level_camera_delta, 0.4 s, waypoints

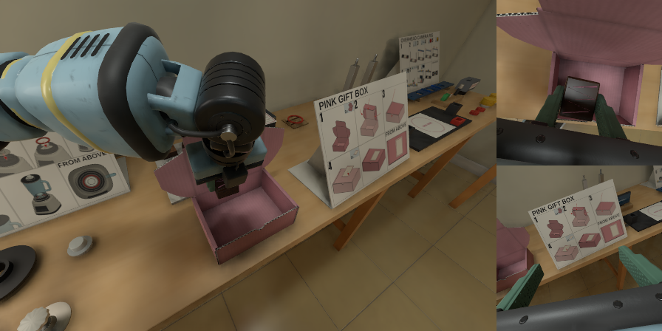R 448 139 142, -23 42 88, 97 0 26, 110. L -47 284 261, -15 93 32, 91 0 41, 44. Base. Head 0 43. Camera 469, 0 68 73, 100 0 0

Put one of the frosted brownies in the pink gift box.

R500500500500500500500 L581579529501489500499 B500500500 E499500
